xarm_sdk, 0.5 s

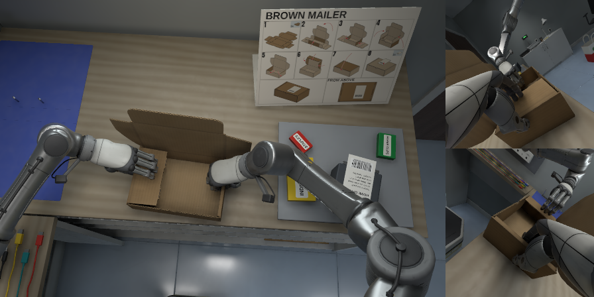R 610 -108 897, -1 0 -100, -6 100 0, 3, tips 17 41 134, 24 61 135, 7 59 135, -11 57 130. L 621 119 944, -3 -37 -93, 7 93 -37, 50, tips 13 -17 134, 25 -84 135, 7 -83 135, -12 -84 131. Base. Camera 378 -117 1882, 33 2 -94, 6 -100 0
right.set_servo_cartesian([610.1, -107.7, 896.6, 179.7, -0.3, -176.5])
right.set_gripper_position(24)
right.move_thumb(16.9, 40.5, 133.9)
right.move_index(23.8, 60.5, 135.1)
right.move_middle(7.2, 58.9, 134.8)
right.move_ring(-10.8, 56.6, 130.2)
left.set_servo_cartesian([620.5, 119.3, 943.5, -158.3, 0.0, 175.6])
left.set_gripper_position(411)
left.move_thumb(13.1, -17.3, 134.3)
left.move_index(24.7, -84.3, 135.2)
left.move_middle(6.6, -83.0, 134.8)
left.move_ring(-11.5, -84.1, 131.3)
base.move(0.0, 0.0, 0.0)

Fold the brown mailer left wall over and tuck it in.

right.set_servo_cartesian([610.4, -107.4, 897.0, 179.7, -0.2, -176.4])
right.set_gripper_position(0)
right.move_thumb(18.9, 80.5, 112.9)
right.move_index(20.4, 36.7, 123.2)
right.move_middle(5.6, 47.6, 129.3)
right.move_ring(-10.8, 50.0, 127.0)
left.set_servo_cartesian([619.8, 116.0, 921.4, -177.1, -0.1, 175.7])
left.set_gripper_position(413)
left.move_thumb(12.9, -17.2, 134.4)
left.move_index(24.7, -84.8, 135.2)
left.move_middle(6.5, -84.5, 135.2)
base.move(-0.1, -0.1, 0.0)
